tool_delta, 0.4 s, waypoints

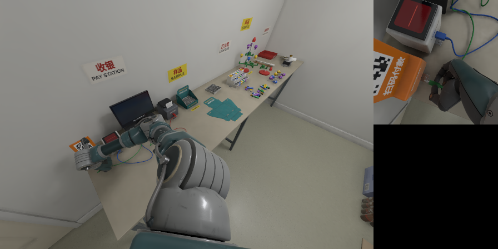R -495 691 305, -66 75 -7, 60 58 56, 1, tips 18 35 106, 19 56 108, 7 44 64, -10 43 56, -22 41 51. Base. Head -83 48. Camera 1544, 0 74 67, 100 0 0

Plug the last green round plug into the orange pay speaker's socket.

R503500501501500500499t501504498i501496498m500500500r500500500l501500500 B500500500
